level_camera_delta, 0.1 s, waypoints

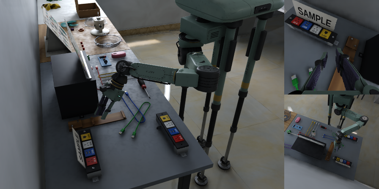R -192 770 938, -46 82 -34, -68 -9 73, 24. Base. Camera 1632, 0 57 82, 100 0 0

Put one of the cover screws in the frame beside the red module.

R496500500 B501500500
